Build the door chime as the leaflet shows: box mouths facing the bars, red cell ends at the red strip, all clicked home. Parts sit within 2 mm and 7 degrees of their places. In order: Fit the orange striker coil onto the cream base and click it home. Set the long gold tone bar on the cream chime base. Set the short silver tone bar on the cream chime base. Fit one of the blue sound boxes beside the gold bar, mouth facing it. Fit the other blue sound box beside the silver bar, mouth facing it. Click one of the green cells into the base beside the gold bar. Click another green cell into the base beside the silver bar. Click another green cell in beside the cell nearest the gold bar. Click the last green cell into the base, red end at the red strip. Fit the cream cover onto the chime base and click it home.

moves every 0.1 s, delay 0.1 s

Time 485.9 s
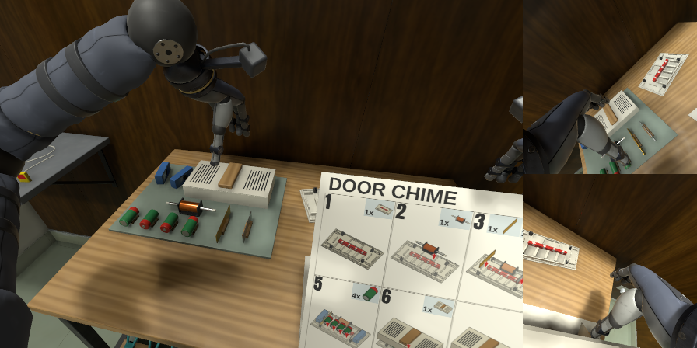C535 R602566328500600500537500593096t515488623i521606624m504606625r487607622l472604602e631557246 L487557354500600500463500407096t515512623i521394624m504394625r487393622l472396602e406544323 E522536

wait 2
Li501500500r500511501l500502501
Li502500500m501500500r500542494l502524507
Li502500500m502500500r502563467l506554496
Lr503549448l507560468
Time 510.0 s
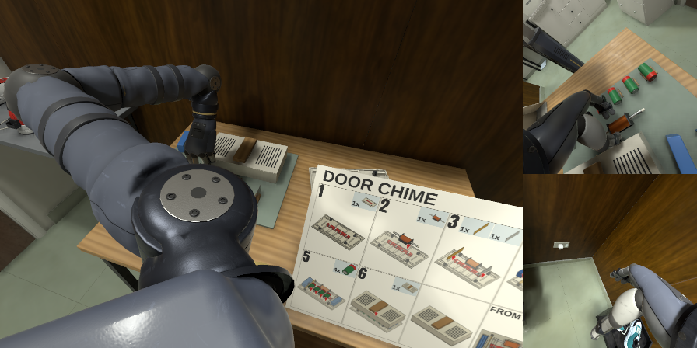C544 R657552229500600500593500535096t515488623i521606624m504606625r487607622l472604602e605547158 L461619384507597523530476592034t515478625i524428625m506429625r490460566l479461560e422546337 E569545

L500505499
L499511499
L500513500
L500512500
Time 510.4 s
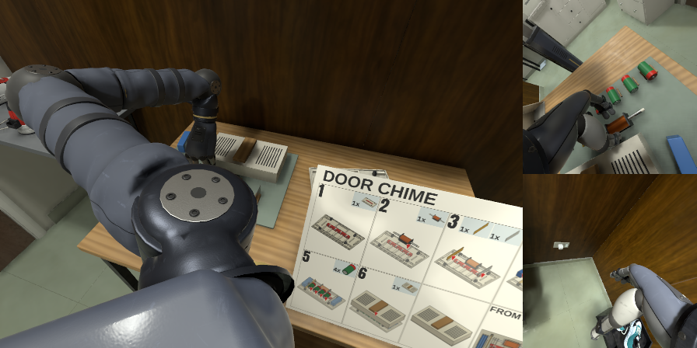C544 R657552229500600500593500535096t515488623i521606624m504606625r487607622l472604602e605547159 L461622384507597523530476592034t515478625i524428625m506429625r490460566l479461560e422546338 E569545

L500511500
L500510499
L500508500
L500506500
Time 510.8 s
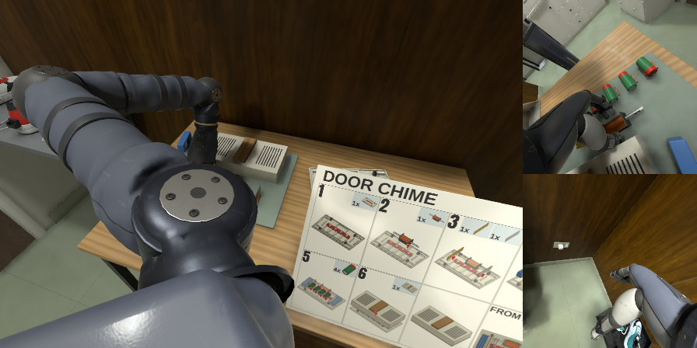C544 R657552229500600500593500535096t515488623i521606624m504606625r487607622l472604602e605547158 L461627384507597523530476592034t515478625i524428625m506429625r490460566l479461560e423546339 E569545

L500504500
L500502500e499504499
hold
hold
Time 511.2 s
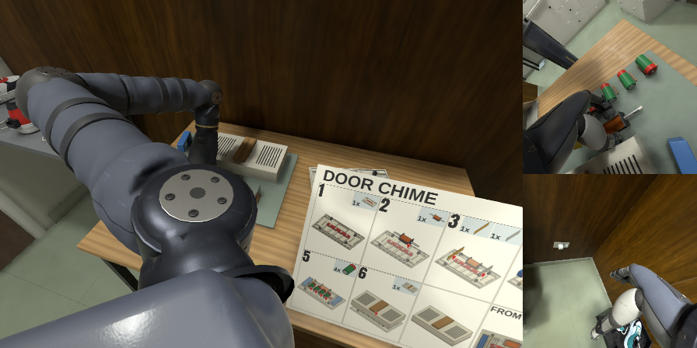C544 R657551229500600500594500535096t515488623i521606624m504606625r487607622l472604602e605546159 L461628384507597523530476592034t515478625i524428625m506429625r490460566l479461560e423547339 E569545

hold
hold
L500500500500500499500t500495499i500503500m500504500
Lt500494499i500504500
R500500500 Lt500495500i500504500m500504500
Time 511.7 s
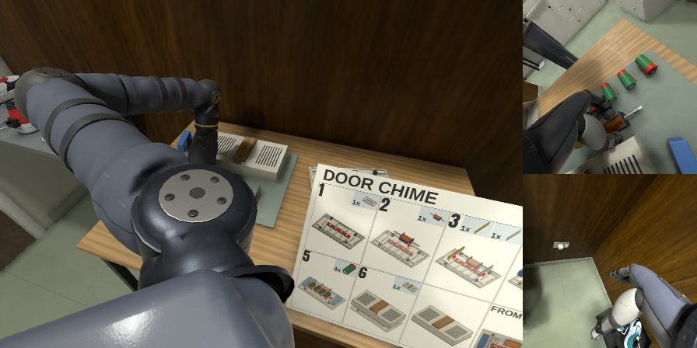C544 R657551229500600500593500535096t515488623i521606624m504606625r487607622l472604602e605546159 L461628384508597523530476592030t515475624i524430625m506431625r490460566l479461560e423547339 E569545

L500500500t500500501i500504500m500505500
Lt500503500i500504500
Li500504500m500499500
Li500504500m500498500
